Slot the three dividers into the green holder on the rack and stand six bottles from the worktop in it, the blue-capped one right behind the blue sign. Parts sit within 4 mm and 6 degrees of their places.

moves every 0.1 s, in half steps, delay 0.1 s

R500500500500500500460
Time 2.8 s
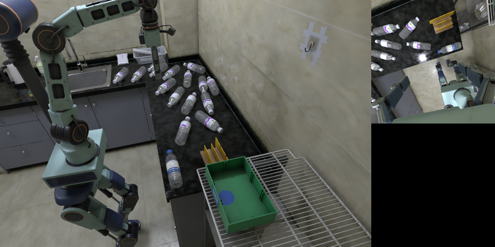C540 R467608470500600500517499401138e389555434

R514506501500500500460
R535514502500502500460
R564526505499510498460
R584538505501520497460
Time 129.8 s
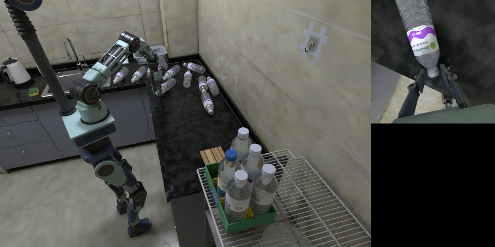C540 R437724615500600500584500446045e423602546

hold
hold
hold
R501500502
hold
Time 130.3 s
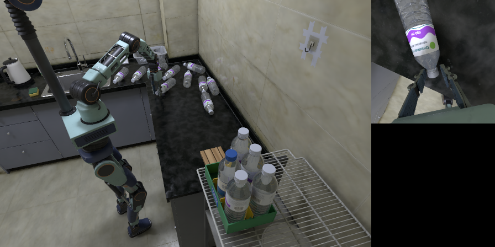C540 R437724615500600500584500446045e423602546

R501502502
hold
hold
hold
R500500500500500500482
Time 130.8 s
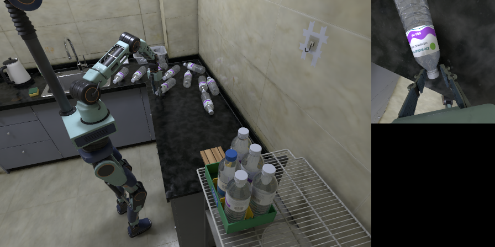C540 R437725615500600500584500446045e423602547

hold
hold
hold
R501490502
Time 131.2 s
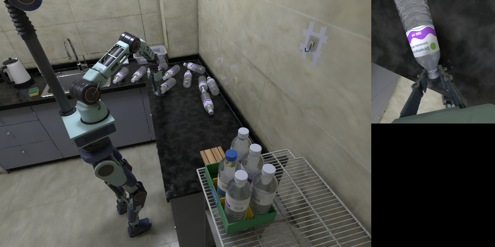C540 R437725615500600500584500446030e423602547

R504474503502500499500
R507448510506500494496e500462482
R512422518515500490500
R520410528522500486505
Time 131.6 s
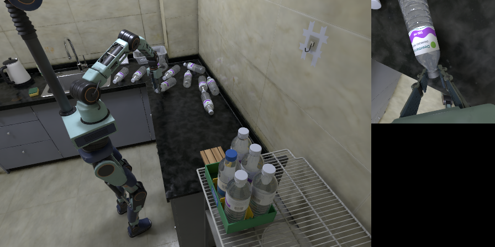C540 R439715617503600505584500446030e422594543

R524406537526500481500
R531408545528502480500
R534414550528502480500
R538424559528500480507
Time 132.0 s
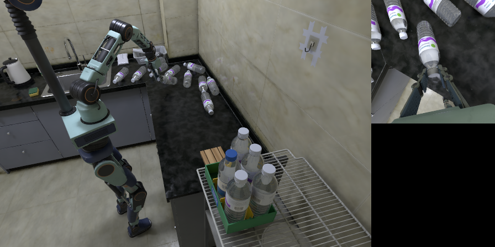C540 R445695627516595525584500446030e417581538

R542428566530500479505
R548438572530500479500
R549450576531500481500
R555458582531500481500
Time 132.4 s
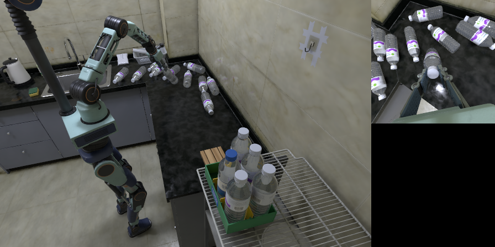C540 R455682642529585544584499446030e413579538

R557468585528500480500
R553478583524500485500
R550486580517500489500
R546480569511500494500
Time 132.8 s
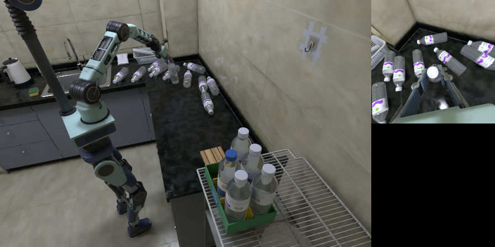C540 R466678660537574556584499446030e413589546

R536464555
R523452535
R512450518
R505462509
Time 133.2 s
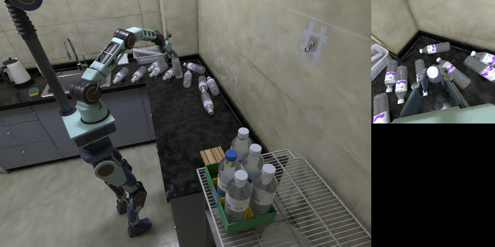C540 R472670668537573557584500446030e417597548

hold
hold
hold
R500494500
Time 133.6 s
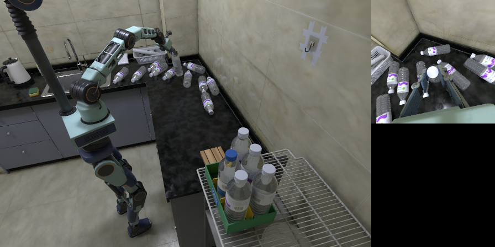C540 R472668669538573557584500446030e417597548

hold
hold
R507480483
R515464465
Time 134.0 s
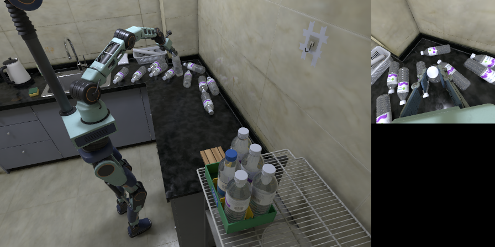C540 R473668668537573558584500446030e417596547

R527446440500502500500
R532442424496504502500
R537442412495506503500
R540444409495508503500e518438436
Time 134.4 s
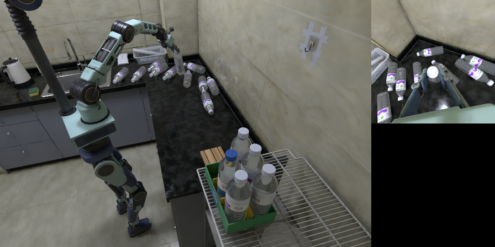C540 R479656653538574555582500443030e420581536

R541446408496510502500
R541446408496512502500
R541450408496514505500
R541450408496516505500
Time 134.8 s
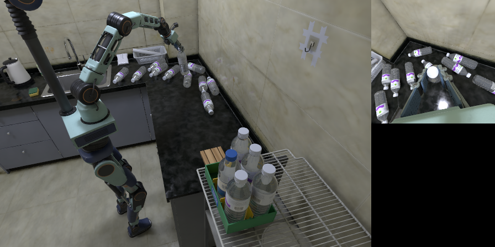C540 R489646632540577549577500436030e422570522

R545454406495518503500
R545454406496518502500
R546456403496518502500
R544456404497518504500
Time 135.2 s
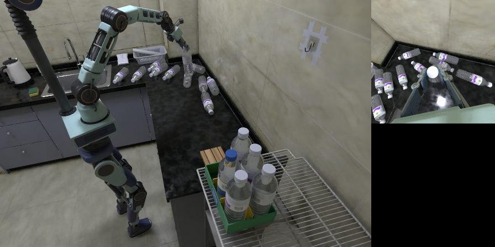C540 R498637612544580541568500427030e420562512

R545458406497518504500
R545460406498518501500
R546460403499518498500
R546460403499518498500
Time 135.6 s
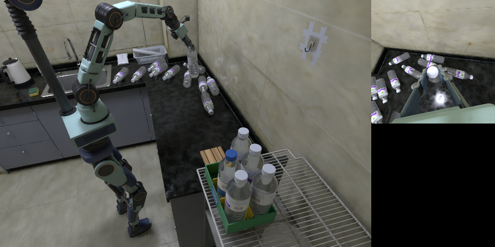C540 R508629591548581534558500418030e418557502

R546462403500518500500
R544466404500518500500
R543466402499518498500
R544464399499520498500
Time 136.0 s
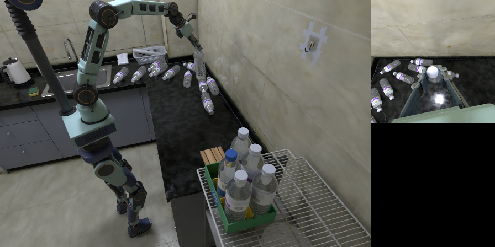C540 R518621570551582527546500411030e416553495

R544466399502520499500
R544466399502518499500
R541468399499518498500e500496470
R539470400499520498500e502496474
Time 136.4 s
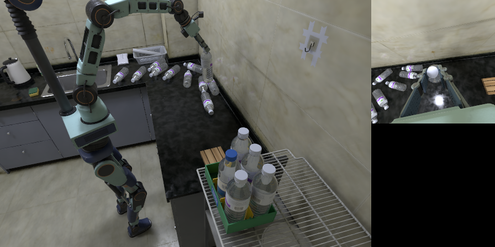C540 R528615548554582519533500406030e415552488

R538470401499518498500
R535470400499518498500
R533472396499520498500
R533472396502518499500
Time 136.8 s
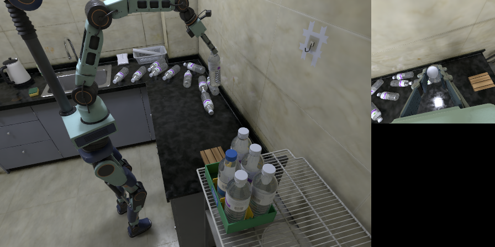C540 R536610525557582511519500402030e415551484

R530470395502518499500
R527472393499520498500
R520474394499520498500
R518472393499520498500
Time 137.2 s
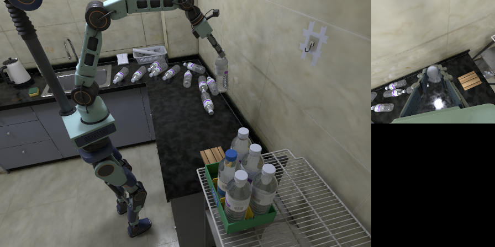C540 R542604502558582504505501400030e416551479

R513472389499520498500
R510472388499520498500
R503472392499518498500
R499470392499518498500
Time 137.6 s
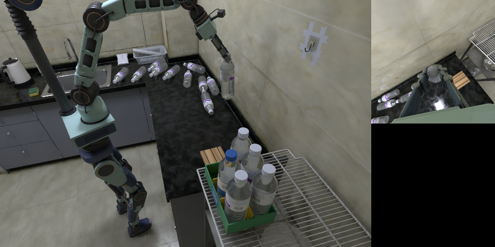C540 R544599478557582495491500400030e417552475

R490472392499520498500
R486472389499520498500
R482474394500520500500
R480476390500520500500
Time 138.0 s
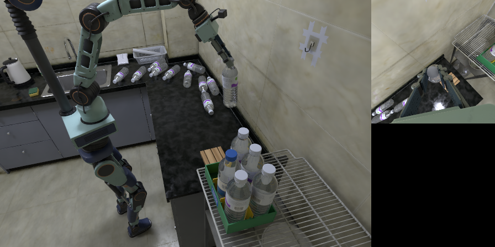C540 R542594454556582487476501403030e416551470

R476478392499520498500
R472478392499520498500
R469478396499520498500
R467482395498520501500
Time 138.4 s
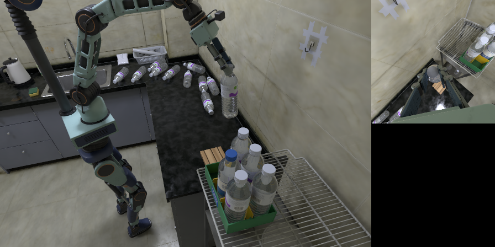C540 R536590431554582479462501407030e415551466

R465484392498520501500
R466486394499520498500
R465488396499518498500
R465490396499514498500e498506467
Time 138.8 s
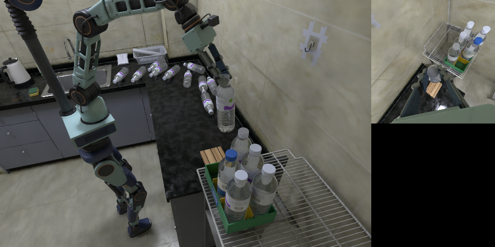C540 R529588408550582471449501414030e415552460

R465496392497512499500e500508462
R466498394497510499500
R469500399499508498500
R469504403499506498500
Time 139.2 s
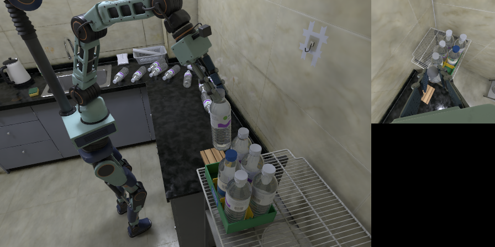C540 R522588384548582468443501418030e416555451

R476504422
R484500449
R493498479
hold
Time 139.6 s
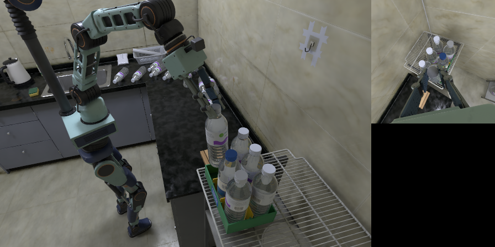C540 R518589372547582467442500418030e418558445

hold
hold
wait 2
R498494501
hold
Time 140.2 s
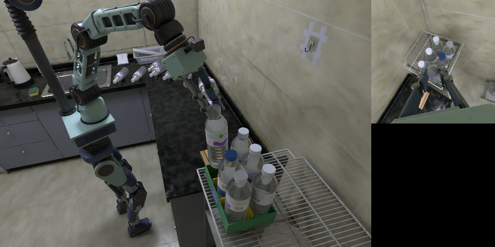C540 R518589372547582467442500419030e418558446

hold
hold
R506502494502500504500
R514510488505500509500
R518524483507500510500
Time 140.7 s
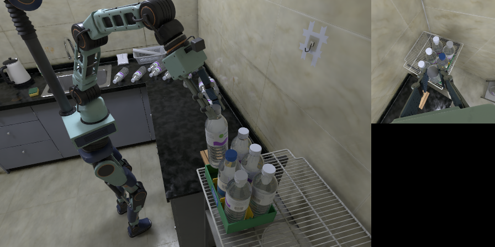C540 R519590371545583468442500419030e423562442

R518528486506500506500
R508524494
R500524500500502500500
R497530504
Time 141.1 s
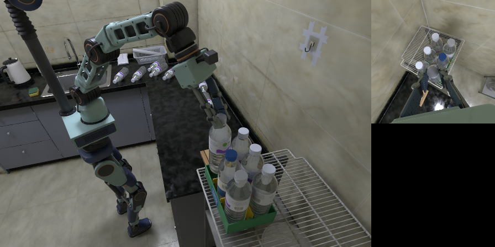C540 R522597369541586470442500419030e427567439

R499542503
R498548501
R496550502
R496540502
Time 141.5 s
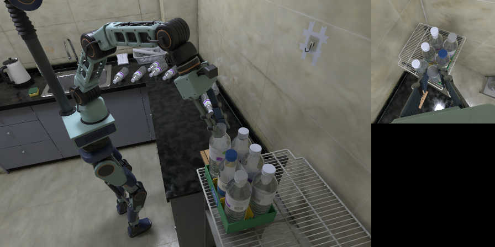C540 R522607369541586470441500419030e424563441

R498530501
R498518501
R496512502
hold
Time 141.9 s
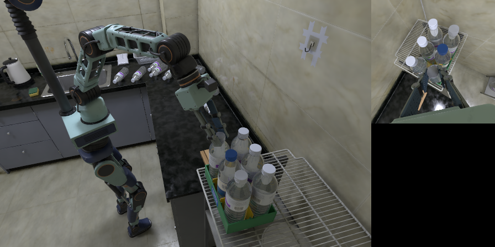C540 R522614369541586470441500419030e423563442

R498502501
hold
hold
R498496501500500500500
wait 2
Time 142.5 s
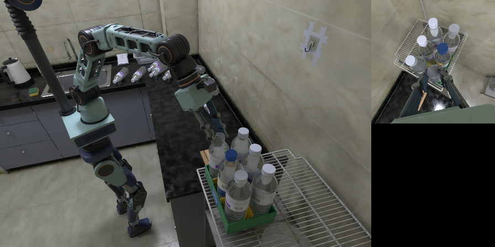C540 R522614369541586470441500419030e423562442

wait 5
R498496501500500500530
R498500501
hold
hold
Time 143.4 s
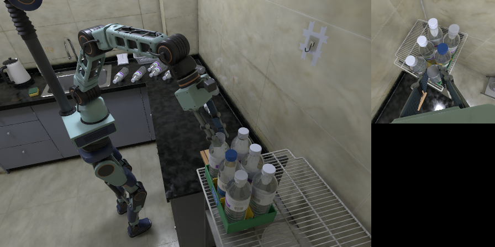C540 R522613369541586470441500419041e423562442

hold
hold
R500500500
R496490505
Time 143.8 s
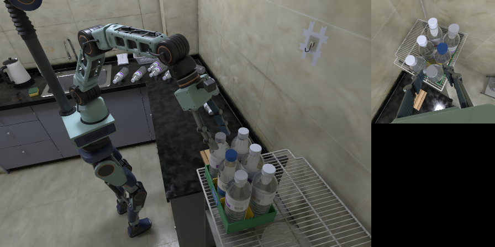C540 R522613369541586470441500419060e423562442

R485474510501500502500
R465456523
R443446542
R427444555
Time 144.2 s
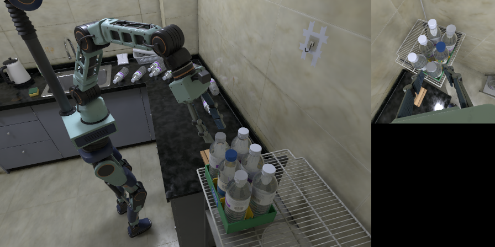C540 R515605374541586470441500419060e416556447

R422450558
R432462550
R450474538
R471484522
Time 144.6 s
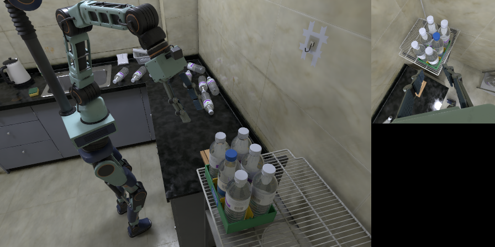C540 R500596385541586470441500419060e402547458

R489494508
hold
hold
hold
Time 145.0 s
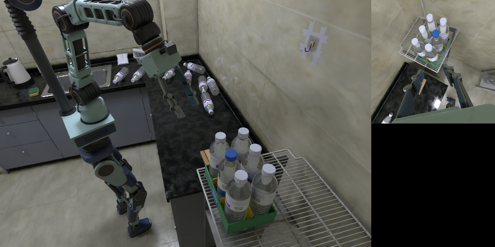C540 R498596386541586471441500419060e400547459

hold
hold
R500502500
hold
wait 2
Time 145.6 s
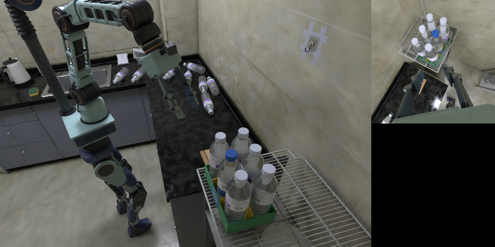C540 R498596386541587471441500419060e400547458

hold
hold
hold
hold
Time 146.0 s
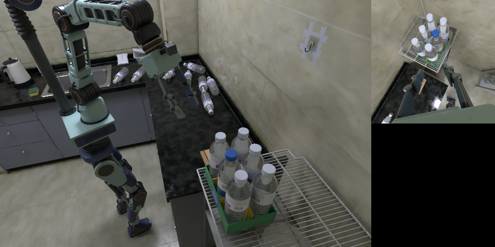C540 R498596386541587471441500419060e400547458

hold
hold
hold
hold
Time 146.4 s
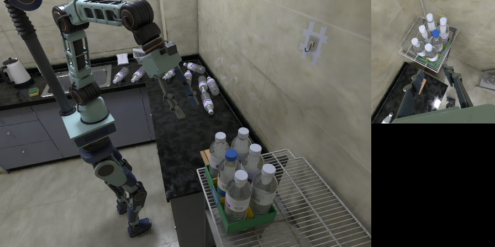C540 R498596386541587471441500419060e400547458

done
